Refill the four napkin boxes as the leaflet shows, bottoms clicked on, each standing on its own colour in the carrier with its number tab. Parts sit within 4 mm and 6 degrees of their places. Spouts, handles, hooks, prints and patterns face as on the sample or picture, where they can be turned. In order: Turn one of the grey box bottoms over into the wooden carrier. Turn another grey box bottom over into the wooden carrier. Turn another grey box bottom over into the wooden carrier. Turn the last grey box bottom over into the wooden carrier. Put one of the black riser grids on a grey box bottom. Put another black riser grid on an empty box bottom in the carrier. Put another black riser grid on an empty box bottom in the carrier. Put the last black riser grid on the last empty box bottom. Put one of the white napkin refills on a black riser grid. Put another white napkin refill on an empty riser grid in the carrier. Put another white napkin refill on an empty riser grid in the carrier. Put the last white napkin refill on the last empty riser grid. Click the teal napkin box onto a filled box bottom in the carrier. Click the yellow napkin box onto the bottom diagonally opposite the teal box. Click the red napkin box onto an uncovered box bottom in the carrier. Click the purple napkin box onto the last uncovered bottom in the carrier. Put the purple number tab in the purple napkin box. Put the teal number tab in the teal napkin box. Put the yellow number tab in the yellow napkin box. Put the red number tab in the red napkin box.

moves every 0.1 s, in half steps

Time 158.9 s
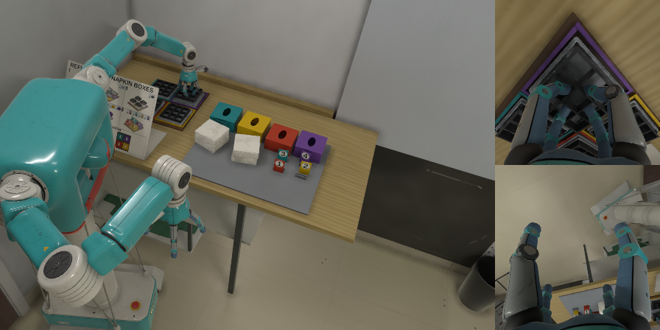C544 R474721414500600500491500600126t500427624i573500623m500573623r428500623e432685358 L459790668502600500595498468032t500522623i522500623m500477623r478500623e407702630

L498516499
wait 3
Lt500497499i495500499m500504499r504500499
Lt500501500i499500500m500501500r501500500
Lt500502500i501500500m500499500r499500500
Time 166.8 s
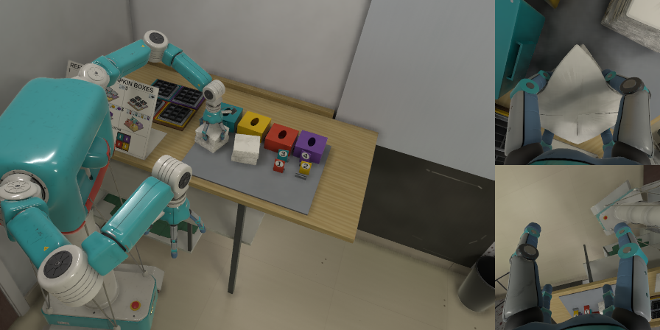C544 R474721414500600500491500600126t500427624i573500623m500573623r428500623e432685358 L491784591500600500585500447086t500552624i546500624m500453623r454500623e430705620

L486438508500498500500
L465444523500496500500t500498500m500502500
L445460537500496500500
L427478549500494500500
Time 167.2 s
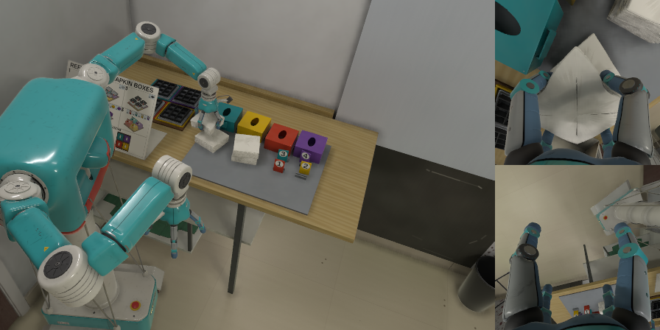C544 R474721414500600500491500600126t500427624i573500623m500573623r428500623e432685358 L484773595501600500586499449084t500550624i546500624m500453623r454500623e421698624

L416492557499492502500
L410496560499492502500
L410498560500492500500
L410498560500492500500
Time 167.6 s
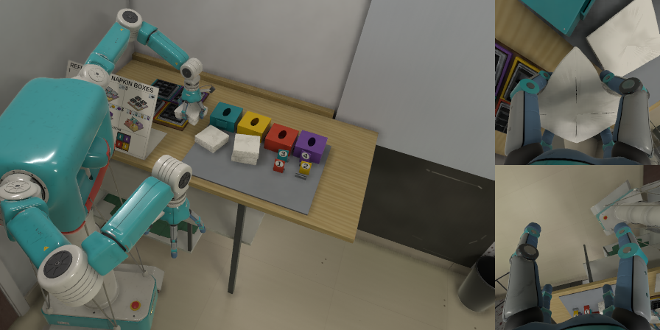C544 R474721414500600500491500600126t500427624i573500623m500573623r428500623e432685358 L465772608500600500589500454083t500550624i546500624m500454623r454500623e402689629

L410496560499494502500
L412496560499494502500
L412498560500492500500e428460487
L411498558500492500500e431464484
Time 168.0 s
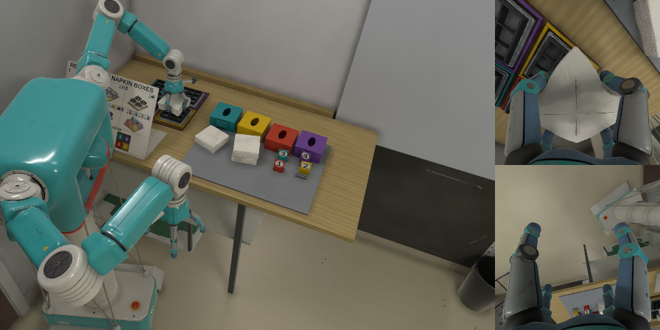C544 R474721414500600500491500600126t500427624i573500623m500573623r428500623e432685358 L446772622500600500591500459083t500550624i546500624m500454623r454500623e385679627

L411498558500492500500
L410498560500492500500
L411496558499492502500
L416496555499492502500
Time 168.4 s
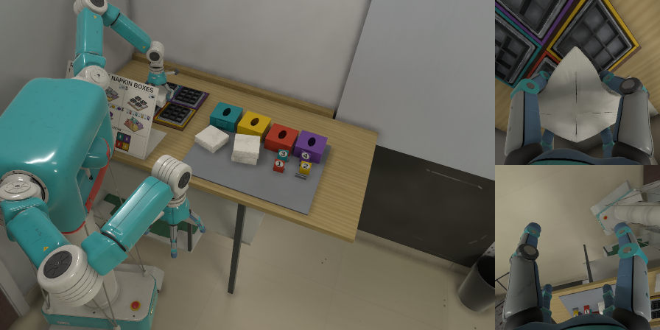C544 R474721414500600500491500600126t500427624i573500623m500573623r428500623e432685358 L426772634500600500594500465083t500550624i546500624m500454623r454500623e373671622

L424498552500494500500
L442498540500496500500e468494488
L460496525
L480498512500498500500
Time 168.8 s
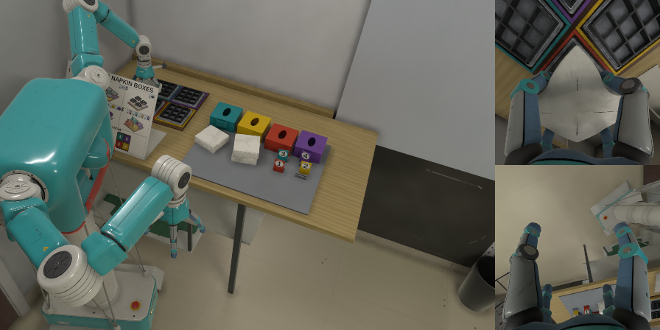C544 R474721414500600500491500600126t500427624i573500623m500573623r428500623e432685358 L413772643500600500595500468083t500550624i546500624m500454623r454500623e366669619

L494498504
hold
hold
L502510501
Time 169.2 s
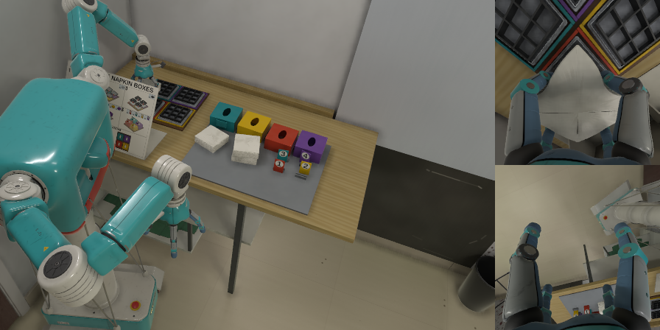C544 R474721414500600500491500600126t500427624i573500623m500573623r428500623e432685358 L412772644500600500595500469083t500550624i546500624m500454623r454500623e366669619

L502526501
L501544503503500499500
L501558503
L500556500
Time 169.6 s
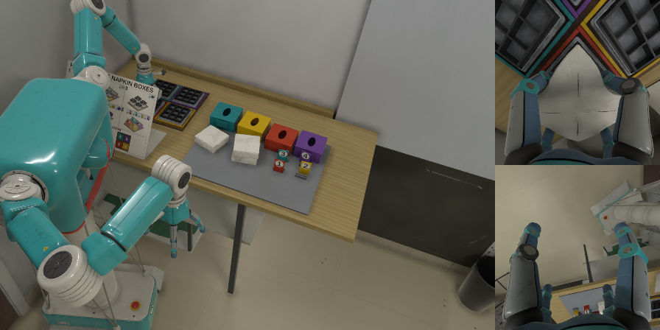C544 R474721414500600500491500600126t500427624i573500623m500573623r428500623e432685358 L413784644500600501595500469083t500550624i546500624m500454623r454500623e372672623

L500544500
L500526500
L498512499
L498504499
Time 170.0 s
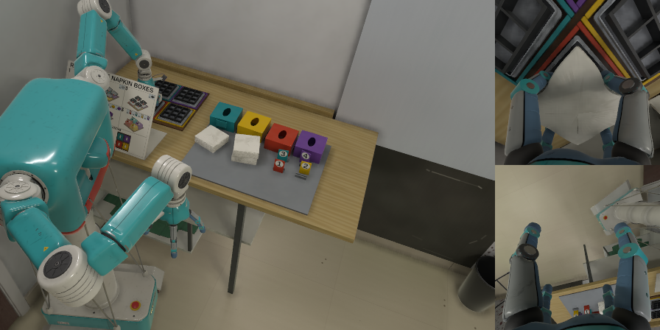C544 R474721414500600500491500600126t500427624i573500623m500573623r428500623e432685358 L413789644500600501595500469083t500550624i546500624m500454623r454500623e377676625

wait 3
Lt500501500i501500500m500499500r499500500
Lt500507500i508500500m500492501r492500501
Lt500513500i516500500m500484500r484500500
Lt500514500i517500500m500483500r483500500
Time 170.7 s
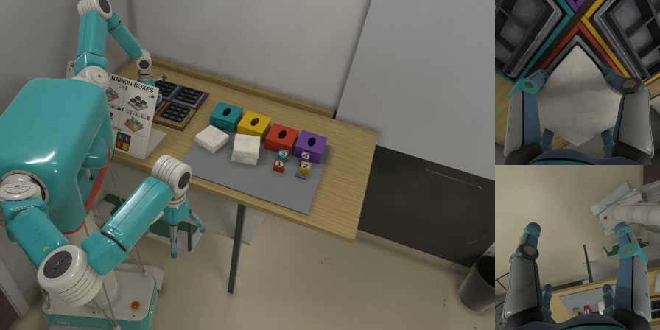C544 R474721414500600500491500600126t500427624i573500623m500573623r428500623e432685358 L413789644500600501595500469097t500557624i553500624m500447624r448500624e377676625

Lt500509499i512500499r487500499
hold
hold
Lr499500500
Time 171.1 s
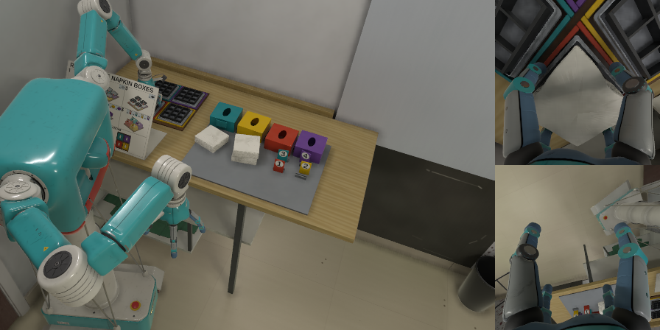C544 R474721414500600500491500600126t500427624i573500623m500573623r428500623e432685358 L413789644500600501595500469117t500565623i564500623m500435624r435500623e377676625

hold
hold
Lt500499500
hold
L499490502
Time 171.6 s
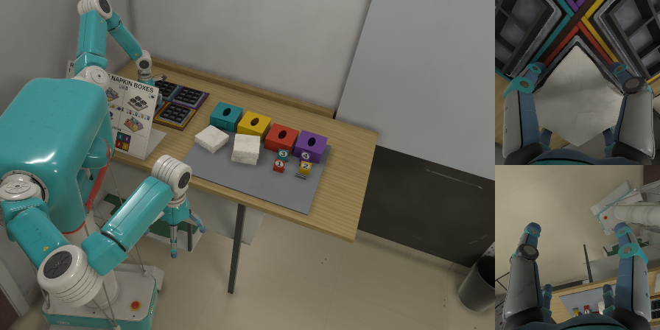C544 R474721414500600500491500600126t500427624i573500623m500573623r428500623e432685358 L413789644500600501595500469116t500565623i565500623m500435624r435500623e377676625

L499480502
L503462499
L506442496
L522440487500502500500
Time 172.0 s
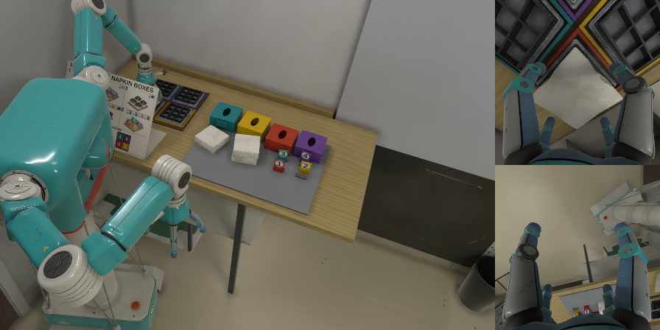C544 R474721414500600500491500600126t500427624i573500623m500573623r428500623e432685358 L414780644501600501595500469116t500565623i565500623m500435624r435500623e372672623

L546452475500504500500
L569470465500506500500
L585488458500508500500
L593498453500508500500
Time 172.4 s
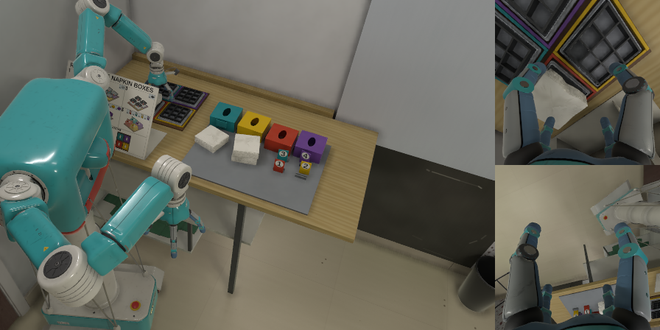C544 R474721414500600500491500600126t500427624i573500623m500573623r428500623e432685358 L430775635500600501593500464116t500565623i565500623m500435624r435500623e376673623

L594498451500508500500
L594498451500508500500
L593498453500508500500
L593498448500508500500
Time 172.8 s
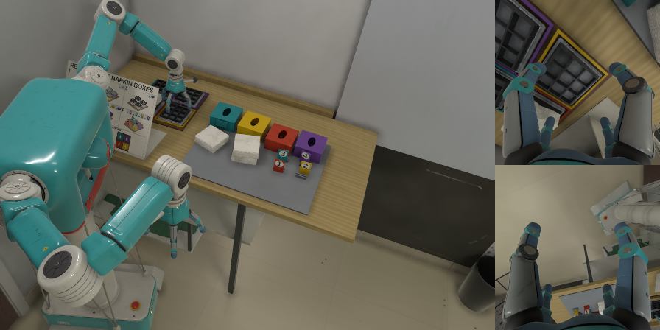C544 R474721414500600500491500600126t500427624i573500623m500573623r428500623e432685358 L452775624500600501591500458116t500565623i565500623m500435624r435500623e389681628

L589498442500508500500
L585498436500508500500
L578498432498508499500e575536495
L577498429500508500500e578530487
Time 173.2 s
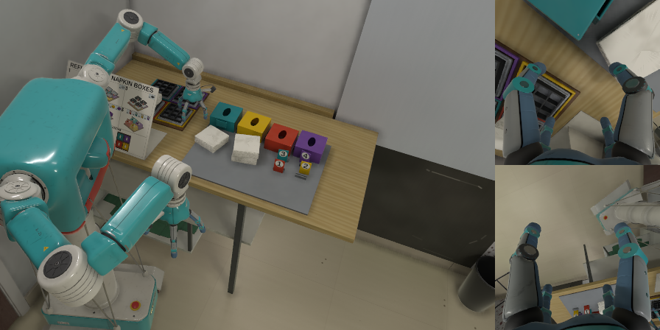C544 R474721414500600500491500600126t500427624i573500623m500573623r428500623e432685358 L470775610500600500588500453116t500565623i565500623m500435624r435500623e405691628

L576498426501508498500e581528480
L573498428500508500500e578534477
L570496431500508500500e575532471
L557500443500506500500e563522471
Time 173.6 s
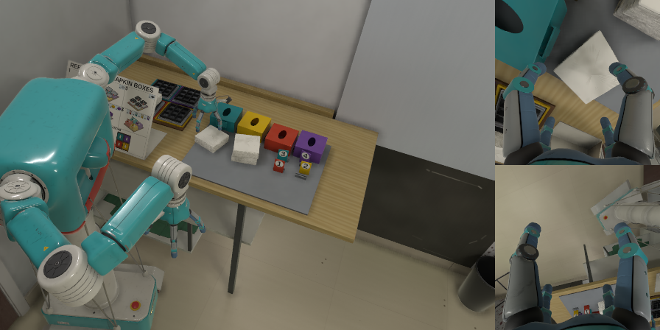C544 R474721414500600500491500600126t500427624i573500623m500573623r428500623e432685358 L487775594499600500585501448116t500565623i565500623m500435624r435500623e423698623

L539498459
L522496476501502498500
L507496492
hold
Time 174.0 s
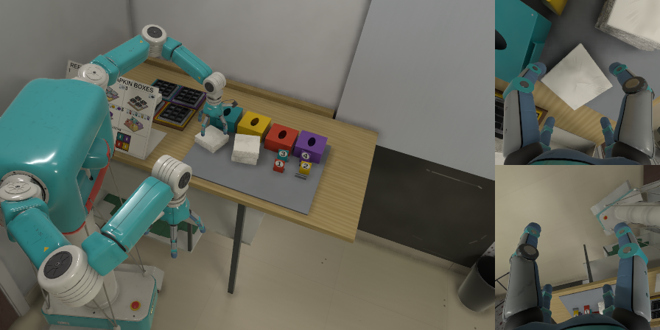C544 R474721414500600500491500600126t500427624i573500623m500573623r428500623e432686358 L491775590500600501584501447116t500565623i565500623m500435624r435500623e429700620

hold
hold
hold
hold
L497498501
hold
L497498501
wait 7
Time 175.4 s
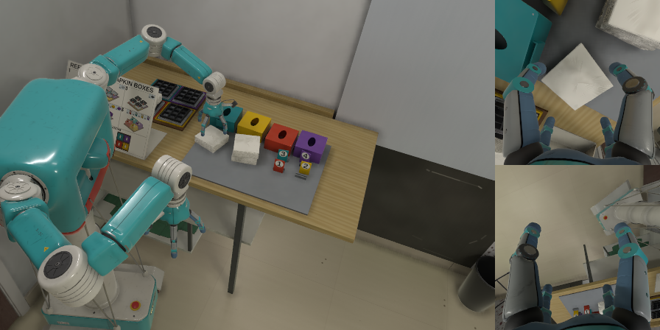C544 R474721414500600500491500600126t500427624i573500623m500573623r428500623e432686358 L491775590500600501584500447116t500565623i565500623m500435624r435500623e429700620

L498510499498506499500t500501500i501500500
L499526502498510499500
L499546502498510499500
L500562500498510499500
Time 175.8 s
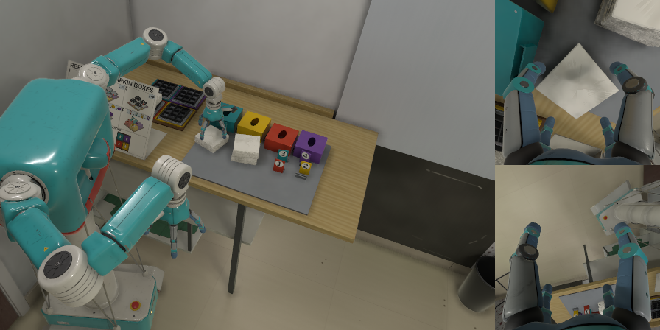C544 R474721414500600500491500600126t500427624i573500623m500573623r428500623e432686358 L491783590500600499581499441117t500566623i566500623m500435624r435500623e430702620

L498564499500508500500
L498552499
L498534499
L497518501
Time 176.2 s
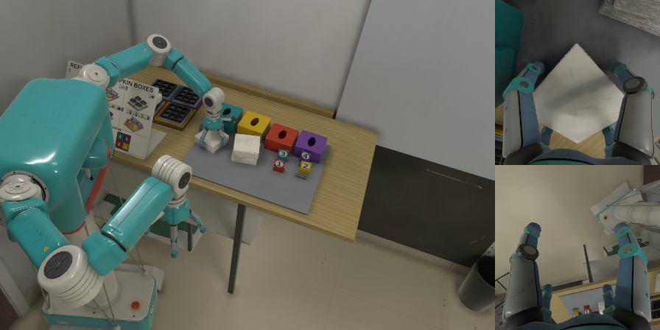C544 R474721414500600500491500600126t500427624i573500623m500573623r428500623e432686358 L491794590500600500579500439117t500566623i566500623m500435624r435500623e432709618

hold
L498500499
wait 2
Lt500495500i496500500m500503499r504500500
Lt500489500i489500500m500510499r510500500
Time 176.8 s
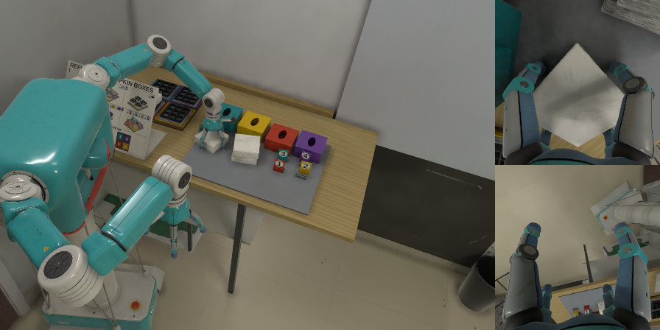C544 R474721414500600500491500600126t500427624i573500623m500573623r428500623e432686358 L491795590500600500579500439116t500565623i565500623m500436624r436500623e432709618

Lt500495501i494500501m500504501r505500501
Lt500500501i498500500m500502500r501500500
Lt500501500i496500500m500504500r504500500
Lt500499499m500503499r503500499
Lt500497500m500503500r503500500
Li499500500m500501500
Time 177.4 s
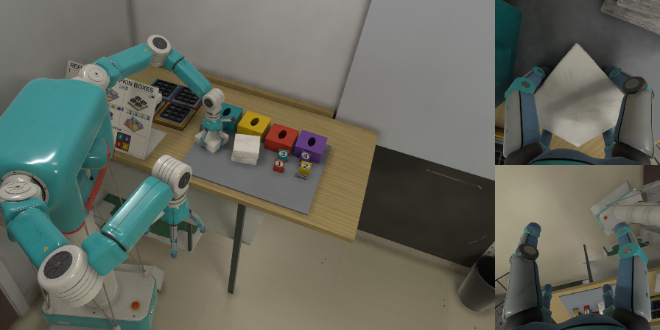C544 R474721414500600500491500600126t500427624i573500623m500573623r428500623e432686358 L491794590500600500579500439101t500558623i555500623m500444623r444500623e432709618

Lt500495501i493500501m500507501r506500501
Lt500495500i492500500m500508500r508500500
L500494500m500508500
L500486500t500496500i494500500m500507500r506500500
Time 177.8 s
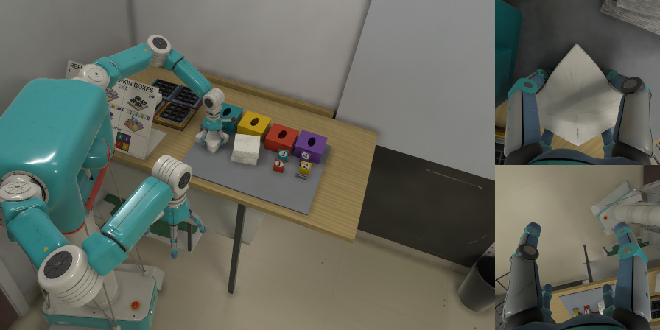C544 R474721414500600500491500600126t500427624i573500623m500573623r428500623e432686358 L491794590500600500579500439089t500553623i549500623m500451623r450500624e432709618

L500474500i496500500m500504500r504500500
L497448501t500497500
L497424503
L492416510500498500500t500498500
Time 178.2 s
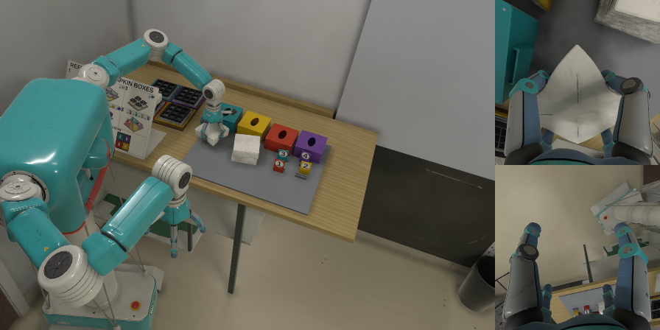C544 R474721414500600500491500600126t500427624i573500623m500573623r428500623e432686358 L491782591500600500579499439085t500551623i547500623m500453623r452500624e430704620

L483422521
L466446543500496500500
L451472565500492500500i499500500
L440488577499490502500r501500500
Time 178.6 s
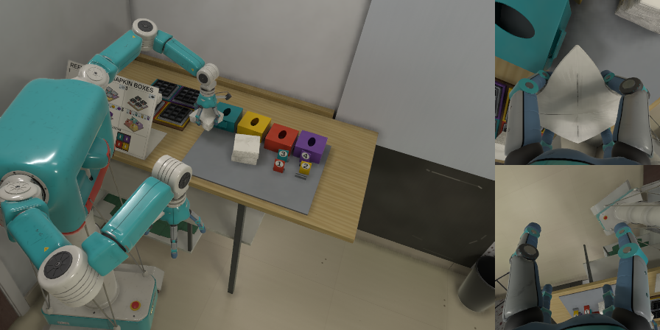C544 R474721414500600500491500600126t500427624i573500623m500573623r428500623e432686358 L483772602500600500582500443085t500551624i547500623m500453623r452500624e420697624

L436494582499492502500m500501500
L435496584500492500500
L436498587500490500500
L434498586500490500500
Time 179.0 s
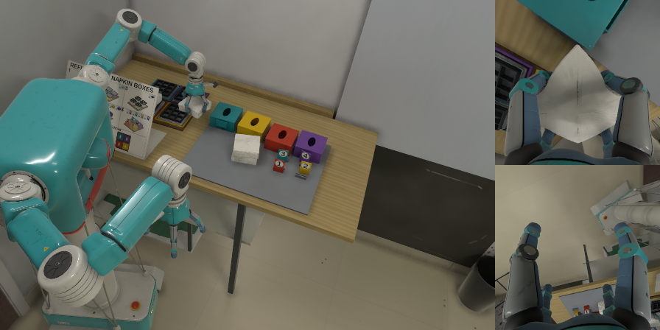C544 R474721414500600500491500600126t500427624i573500623m500573623r428500623e432686358 L468772621500600499586500449084t500550624i547500623m500453623r452500624e404690628

L435498584500492500500
L435498584500492500500
L435498584500490500500
L435498584500490500500
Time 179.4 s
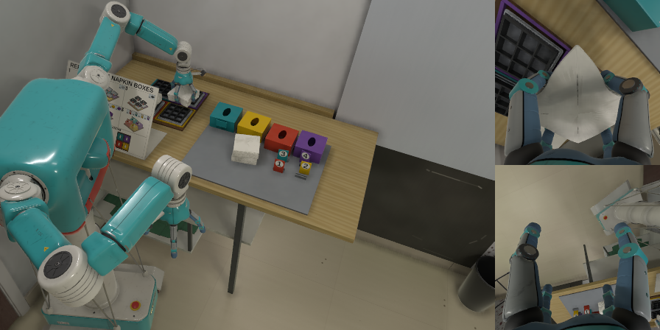C544 R474721414500600500491500600126t500427624i573500623m500573623r428500623e432686358 L454772640500600499589499455084t500550624i547500623m500453623r452500624e393684629

L437496585502492501500
L437496585502492501500
L435498584499490502500
L435498584500490500500
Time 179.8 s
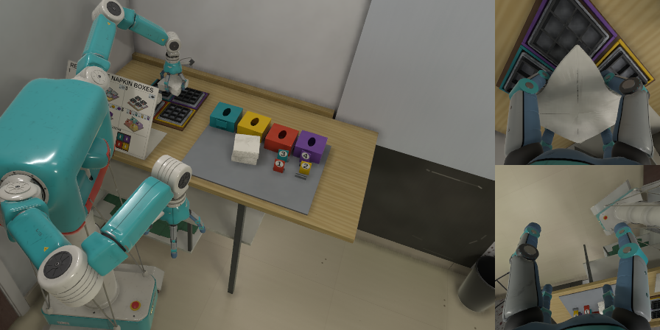C544 R474721414500600500491500600126t500427624i573500623m500573623r428500623e432686358 L440772658500600499592500461084t500550624i547500623m500453623r452500624e387681628

L437498585500492500500
L438498581500492500500
L443498574500492500500
L457498556502494501500
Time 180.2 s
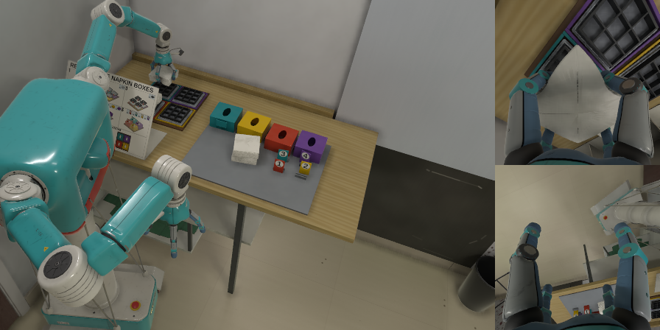C544 R474721414500600500491500600126t500427624i573500623m500573623r428500623e432686358 L427772676500600500594500467084t500550624i547500623m500453623r452500624e387682628

L471496536502496501500
L485496516
L496498505
hold
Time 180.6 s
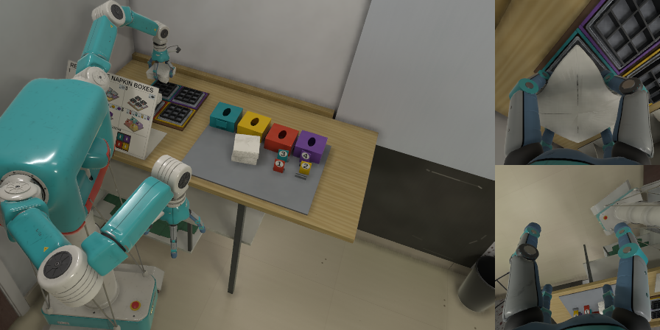C544 R474721414500600500491500600126t500427624i573500623m500573623r428500623e432686358 L425772679500600500595500468084t500550624i547500623m500453623r452500624e387683628

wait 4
L501498498
hold
hold
hold
